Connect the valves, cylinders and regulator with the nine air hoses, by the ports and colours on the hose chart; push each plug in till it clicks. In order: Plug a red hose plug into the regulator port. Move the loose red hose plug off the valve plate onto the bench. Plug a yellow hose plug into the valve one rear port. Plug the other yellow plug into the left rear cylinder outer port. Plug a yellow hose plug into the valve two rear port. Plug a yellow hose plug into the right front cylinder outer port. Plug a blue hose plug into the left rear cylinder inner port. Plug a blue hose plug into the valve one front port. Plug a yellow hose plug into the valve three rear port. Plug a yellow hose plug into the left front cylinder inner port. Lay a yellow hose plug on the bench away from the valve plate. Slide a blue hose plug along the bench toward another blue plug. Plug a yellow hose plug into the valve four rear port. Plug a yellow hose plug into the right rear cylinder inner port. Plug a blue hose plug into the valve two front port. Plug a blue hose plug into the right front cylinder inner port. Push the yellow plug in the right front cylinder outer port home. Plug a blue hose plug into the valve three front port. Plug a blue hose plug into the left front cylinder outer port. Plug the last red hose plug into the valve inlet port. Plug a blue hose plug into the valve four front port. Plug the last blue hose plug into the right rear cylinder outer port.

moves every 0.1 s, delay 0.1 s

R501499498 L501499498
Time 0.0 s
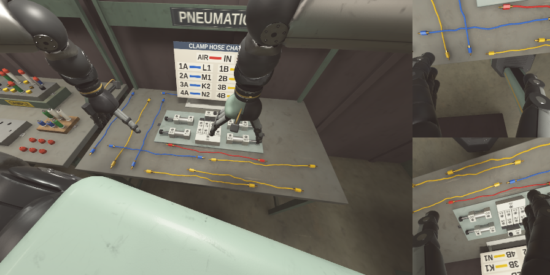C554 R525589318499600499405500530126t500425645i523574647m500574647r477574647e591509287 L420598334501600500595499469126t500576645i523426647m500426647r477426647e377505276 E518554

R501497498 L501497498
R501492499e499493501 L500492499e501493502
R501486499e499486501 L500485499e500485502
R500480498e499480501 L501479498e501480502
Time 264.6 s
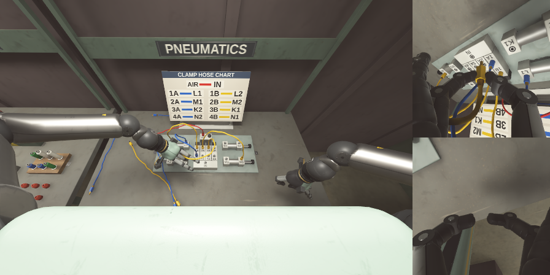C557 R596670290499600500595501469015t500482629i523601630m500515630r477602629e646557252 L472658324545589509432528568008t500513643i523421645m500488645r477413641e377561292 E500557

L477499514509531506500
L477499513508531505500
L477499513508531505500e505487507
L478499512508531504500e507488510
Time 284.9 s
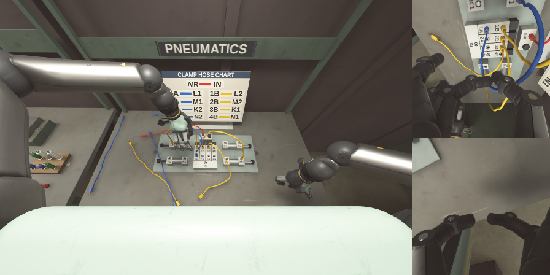C557 R596669290499600499595501469015t500482629i523601630m500515630r477602629e646557251 L482634336532594493517502598000t500525645i523439647m500508633r477440647e398540309 E500557

L490479487
L489485479
L487493469500500500500
L486500461
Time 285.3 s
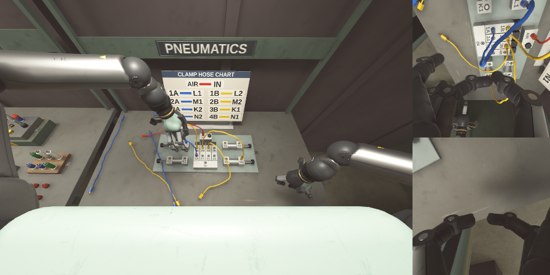C557 R596669290499600500595501469015t500482629i523601630m500515630r477602629e646557252 L478626329532595493517502599000t500525645i523439647m500508633r477440647e392535305 E500557

L486507456
L487515455500500500500e484509487
L489522456e488513490
L493528461e490518494
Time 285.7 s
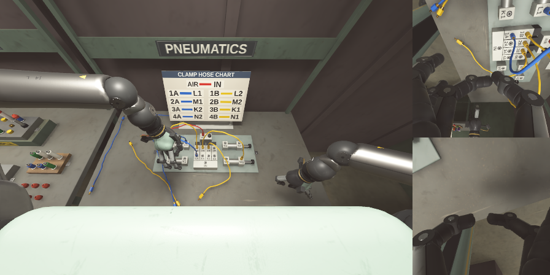C557 R596669290499600500595501469015t500482629i523601630m500515630r477602629e646557252 L473631311532595494517501599000t500525645i523439647m500508633r477440647e383538298 E500557

L494532463e494523496
L495533464e495524497
L495531467e496523497
L497519479
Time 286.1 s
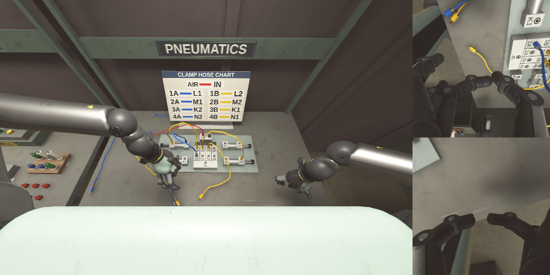C557 R596670290499600499595501469015t500482629i523601630m500515630r477602629e646557252 L470645295532595493516502599000t500525645i523439647m500508633r477440647e380547295 E500557

L499505492
L499500498
hold
hold
Lt500497499i500467489m500473513r500467489
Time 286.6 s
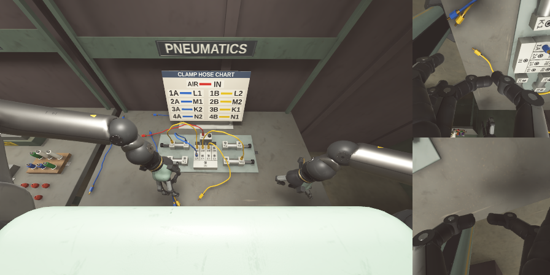C557 R596669290499600500595501469015t500482629i523601630m500515630r477602629e646557252 L470648292532595493516502599000t500525645i523439647m500508633r477440647e379551295 E500557

Lt500501500i500462485m500471513r500461485
Lt500504500i500468485m500474510r500467485
Lt500508500i500484490m500479503r500484490
Lt500511500m500483501
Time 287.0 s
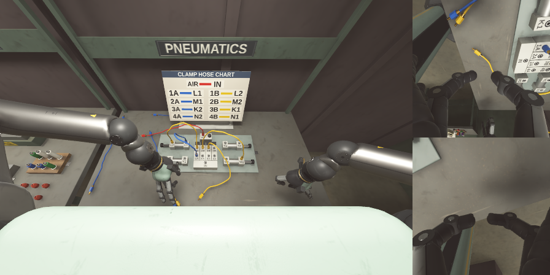C557 R596669290499600500595501469015t500482629i523601630m500515630r477602629e646557252 L470648292532595493516502599027t500526645i523403633m500481646r477402633e379551295 E500557

Lt500512500i500497497m500484501r500497498
Lt500512500i500499499m500487500
Lt500513500m500488500
Lt500513500m500488500
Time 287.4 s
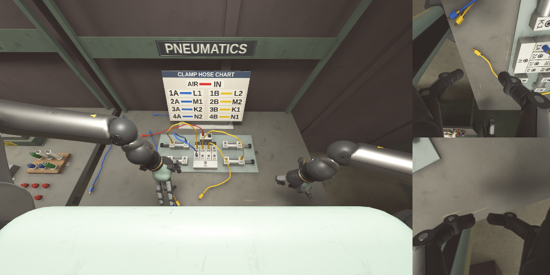C557 R596669290499600500595501469015t500482629i523601630m500515630r477602629e646557252 L470648292531595493516502599055t500537645i523398629m500464647r477398630e379551295 E500557

Lt500513500m500488500r500498498
R492500499501507500500 L496500499496494499500t500493500m500507500r500499498
R480503498500520500500e496504520 L490502500489483497500t500488500m500511500
R471504497500528500500 L486504500484476496500t500488500
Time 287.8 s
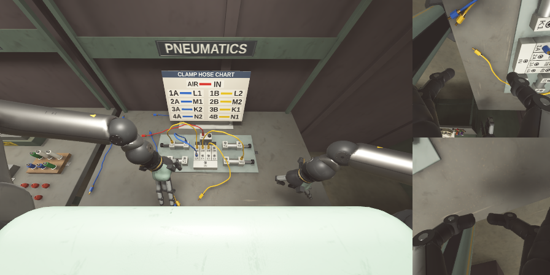C557 R595669290499600500594501465015t500482629i523601630m500515630r477602629e646557253 L469648292532594492513504599077t500548645i523397629m500453647r477399631e378551294 E500557

R467504498500531500500 L484504501481474495500t500491499m500508499
R467505497500531500500 L484504501481474496500t500491500m500509500
R468505497500531500500 L485504500480475498500t500490500m500511500
R469505497500531501500 L486503500479475499500t500499500m500501500
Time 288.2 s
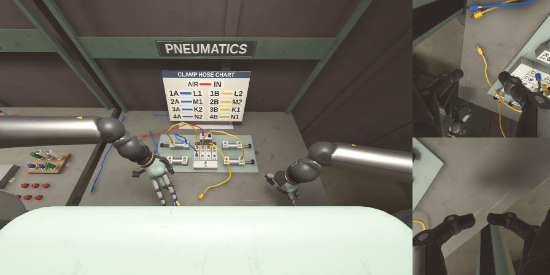C557 R582672289499600500570501428015t500482629i523601630m500515630r477602629e643562265 L464650293543588482477530593050t500535645i523397629m500467647r477402633e370554283 E500557

R470505497500531501500 L487503500479476499500t500490497i500503502m500514496r500497497
R469505497500531501500 L486503500478477500500t500498500i500500501m500502500r500495496e495502491
R468505497500531501500 L486504501477478501500t500495500m500504501e498502495
R469505497500531501500 L486504502476478502500t500491498i500500501m500512497r500496497e500504500
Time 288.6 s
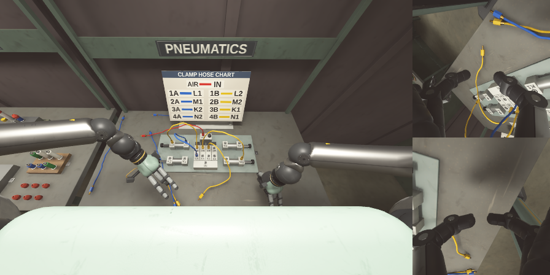C557 R568674288498600501530501405015t500482629i523601630m500515630r477602629e635569278 L458651293553580471449557564032t500527644i523399630m500477645r477402633e366555276 E500557

R469505498500531501500 L486504500475479503500t500478492i500504504m500532486r500501501
R470506497499531501500 L486504500475480503500t500500501i500499500m500498501r500498498
R469505497499532501500e472517526 L486504500474480504500
R469505497500531501500e471516525 L486504501474482505500t500510504m500482507r500498498
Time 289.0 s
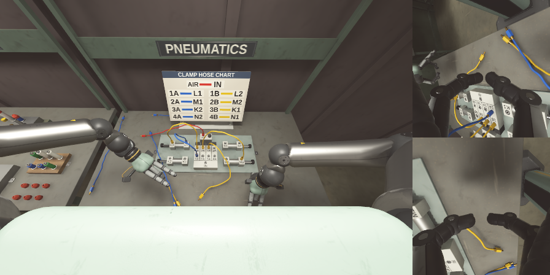C557 R555677287498600501484501401015t500482629i523601630m500515630r477602629e626577289 L452654294562568461433572520002t500515641i523399631m500495640r477399631e366558275 E500557

R469505498500531501500 L487503501474483505500i500498498r500498498
R469505497499531501500 L487503501473484506500
R469505497499531502500 L487504501472485507500r500497497
R470505497500531502500e467508520 L487504501472486507500
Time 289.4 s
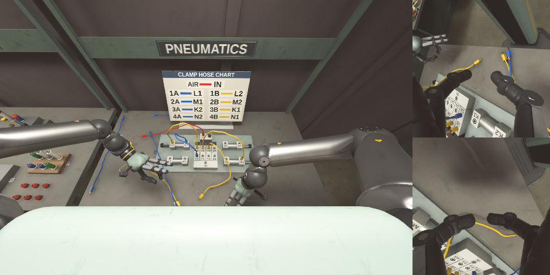C557 R541679286497600501441499419015t500482629i523601630m500515630r477602629e612584298 L446655294569555453429565473028t500524645i523399631m500478647r477400631e368561278 E500557

R470505497500531501500e464504523 L488503500472487508500
R470505497499531501500e462502521 L490502500478491507500
R469505496499531502500e465506515 L496501499489496503500
R469505497499531502500e465505513
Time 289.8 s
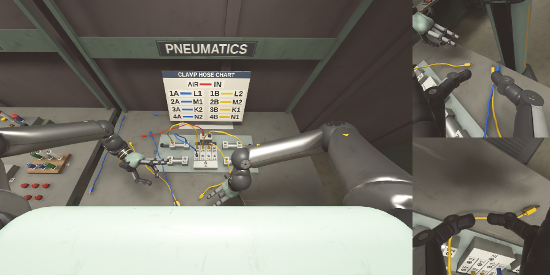C557 R528682285496600502411498454015t500482629i523601630m500515630r477602629e597587306 L440656295573542447432540439029t500524645i523399631m500478647r477399631e373566283 E500557

R470505496499531502500e465504511 L501499498
R470505497499531502500e467505508 L501499499
R470505497499532502500e465503508
R470505497499531502500e467505505
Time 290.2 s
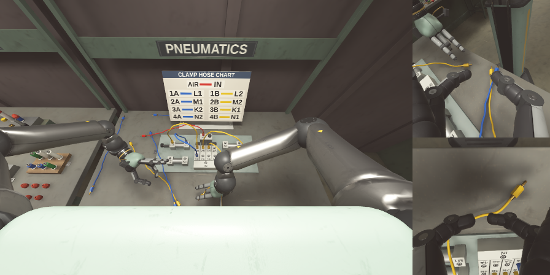C557 R514685284495600503400495499015t500482629i523601630m500515630r477602629e582590311 L440657295574541446432539437029t500524645i523399631m500478647r477399631e373566284 E500557

R470505497499530502500e468504503
R470505497499531502500e468503502
R470504497499531502500e471508498
R477503497499524502500e480510495
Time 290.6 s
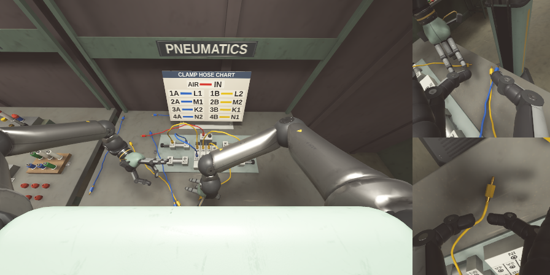C557 R501687283495600504411494545015t500482629i523601630m500515630r477602629e567592313 L440657295574541446432539437029t500524645i523399631m500478647r477399631e373566284 E500557

R490501498500511501500
hold
hold
hold
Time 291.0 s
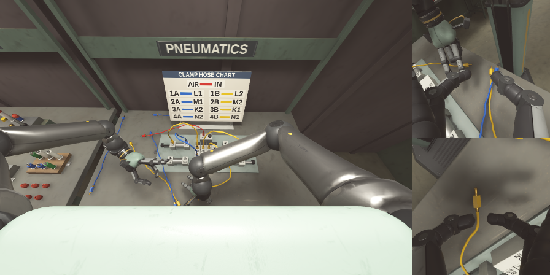C557 R495688282494600504423493563015t500482629i523601630m500515630r477602629e562594311 L440657295574541446432539437029t500524645i523399631m500478647r477399631e374566284 E500557

hold
hold
R501500499 L502499498
R502500499
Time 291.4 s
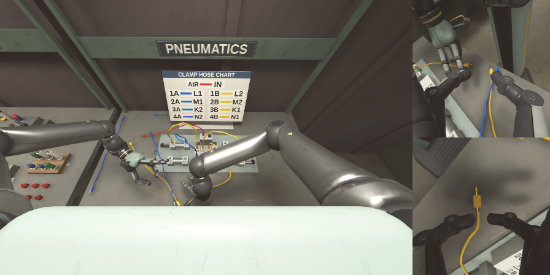C557 R495688282494600504423493563015t500482629i523601630m500515630r477602629e562594311 L440657295574541446432539437029t500524645i523399631m500478647r477399631e373566284 E500557

hold
hold
hold
R496519492500502500500
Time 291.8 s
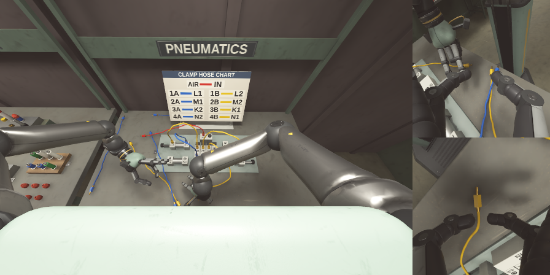C557 R495688282494600504423493563015t500482629i523601630m500515630r477602629e562594311 L440657295574541446432539437029t500524645i523399631m500478647r477399631e373566283 E500557

R491537486500503500500
R493534488
R497520495501501501500
R500514498
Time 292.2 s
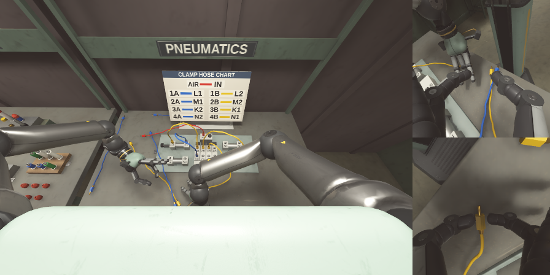C557 R492700278495600504424493565015t500482629i523601630m500515630r477602629e559601307 L440657295574541446432539437029t500524645i523399631m500478647r477399631e373566283 E500557

R501513499e499503498
R501508499
hold
hold
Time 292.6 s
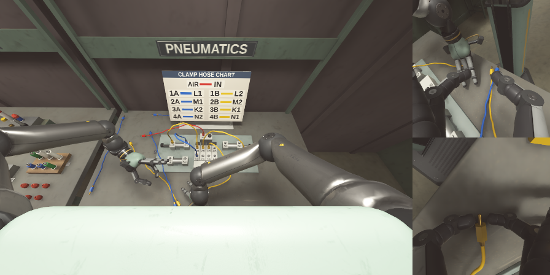C557 R492705278494600505425493565015t500483629i523601630m500515630r477602629e559603305 L440656295574541446432539437029t500524645i523399631m500478647r477399631e373566283 E500557

Lr500501500
Lr500507506
Lr500510508
Lr500509506
Lr500516510
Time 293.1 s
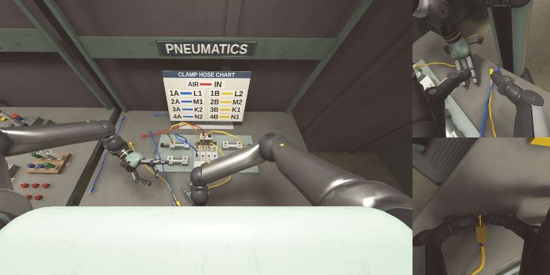C557 R492705278494600505425492565015t500483629i523601630m500515630r477602629e559603305 L440656295574541446432539437029t500524645i523399631m500478647r477406637e373566283 E500557

Lr500515508
Lr500514507
Lr500508503
Lr500508503
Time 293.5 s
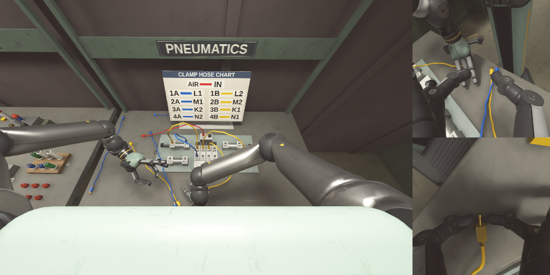C557 R492705278494600505425492565015t500483629i523601630m500515630r477602629e559603305 L440656295574541446432539437029t500524645i523399631m500478647r477423647e373566283 E500557

Lr500507502
Lr500508502
Lr500506501
Rt500502500m500499500 Lr500506501
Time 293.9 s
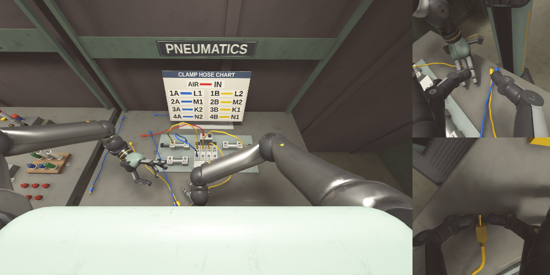C557 R492705278494600505425492565015t500483629i523601630m500515630r477602629e559603305 L440656295574541446432539437029t500524645i523399631m500478647r477432650e373566283 E500557

Rt500505500m500495500 Lr500506501
Lr500506500
Rt500504500m500495500 Lr500506500
Rt500504500m500495500 Lr500506500
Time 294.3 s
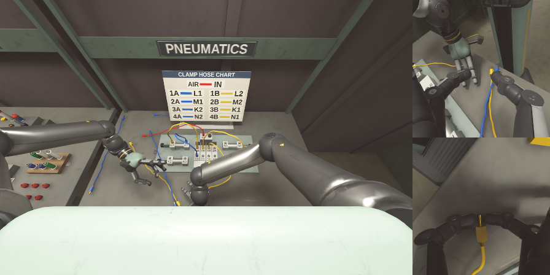C557 R492705278494600505425492565007t500486629i523601630m500511630r477602629e559603305 L440656295574541446432539437029t500524645i523399631m500478647r477441651e373566283 E500557

Rm500495500 Lr500507500
Rt500504500m500495500 Lr500507499
Rt500500499m500499499 Lr500506499
Rt500505495i500499500m500490493r500497502 Lr500506499
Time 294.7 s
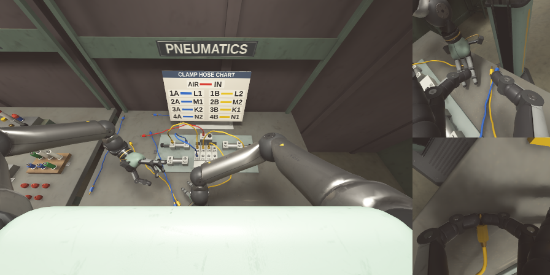C557 R492705278494600505425492565001t500489630i523601630m500508631r477602629e559603305 L440656295574541446432539437029t500524645i523399631m500478647r477450650e373566283 E500557

Rt500503497i500498501m500494496r500496504 Lr500506499
R501498499m500495498r500495504 L505500498r500506498
R502489499t500504498i500501499 L523501497r500506498
R505479499500498500500m500494497r500497502 L543501496501500501500r500506498e505508504
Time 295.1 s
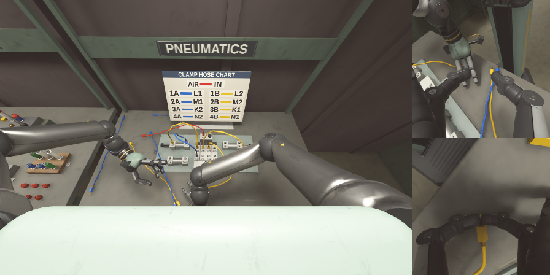C557 R492704278494600505425493566000t500489629i523596635m500507630r477598633e559603305 L442657294574541446432539437029t500524645i523399631m500478647r477457648e373567283 E500557

R516475500500491499500t500505498i500502498m500493496r500497502 L553501495
R529477501500484498500t500505497i500501499m500492495r500496503 L554502495501500501500
R541481502501477498500t500506497i500501500m500491495r500495504 L554502495501500501500
R548485502501473498500i500501499m500490494r500494504e537474512 L554502495502500501500
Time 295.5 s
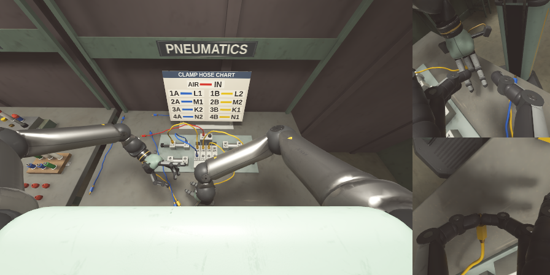C557 R500694279495600504415493552000t500489629i523593637m500507630r477594636e564598309 L464658293573542446431538438029t500524645i523399631m500478647r477462647e377572286 E500557

R552486502500471498500t500507496m500489494e540470510 L554502495
R552486502500470498500i500499501m500488493 L554502495
R551486501500470498500t500508495i500497502m500488492 L553501495501499501500e524516516
R551487501500470498500t500509494i500498501m500487491r500501499 L552501495502500501500e527514517
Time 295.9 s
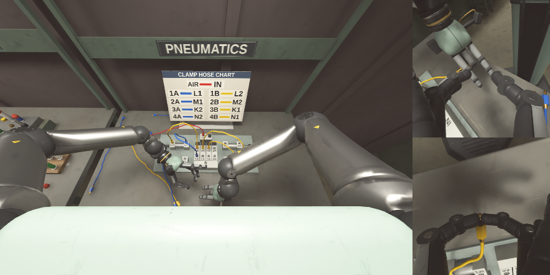C557 R522688280495600503401495510000t500489629i523594636m500507631r477589639e581586313 L487659292572543446431538439029t500524645i523399631m500478647r477462647e384579292 E500557

R551487502500470498500t500510494i500500499m500486491e556479484 L552502495e530516517
R551487502500470498500i500499500m500485490e563486472 L553503495e533517516
R551487501500470498500i500497502e563486464 L552502496501499501500
R551486502501470498500t500511493m500484489r500500501e561485456 L552501496502500501500
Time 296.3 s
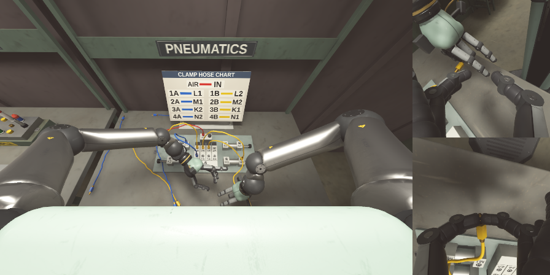C557 R547682281497600501408498461000t500489629i523591638m500507631r477590639e612575302 L512660290571545446430538439029t500524645i523399631m500478647r477462647e401588301 E500557

R551487502501470498500i500497502m500483488r500499501 L552502495502500501500
R547488501500472498500 L552502495
R529492501500482499500t500512492i500498501m500482487e527487469 L551502495501500501500
R509497500500493500500t500513491m500481486r500498501 L550502496
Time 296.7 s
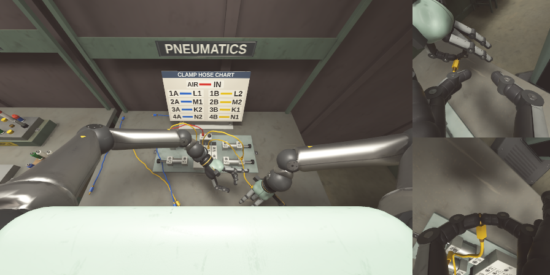C557 R564677283499600501428500431000t500489630i523588639m500507631r477589640e629568288 L532661289570546446429538440029t500524645i523399631m500478647r477462647e414593305 E500557

Ri500498501r500498501 L549502497502500500500
Rt500512492i500495503m500482487r500495503 L546501496
R498499499t500510494i500494503m500485490r500493504 L529500497
Rt500510493i500494503r500493503
